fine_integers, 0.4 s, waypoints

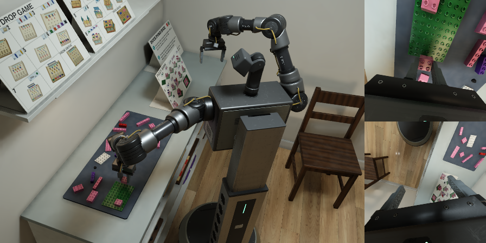R 452 60 1299, 0 0 -100, 0 100 0, 110. L 51 600 864, 0 0 -100, 49 87 0, 31. Base. Camera -1102 649 2266, 73 -21 -66, -22 -97 6
45248,6049,129882,-3,-31412,12,11000,5082,60029,86399,8011,30367,1,3057,0,0,0

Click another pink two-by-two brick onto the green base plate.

45288,6055,129849,-2,-31413,10,11000,-471,61132,85665,8396,30344,-7,17,0,0,-1
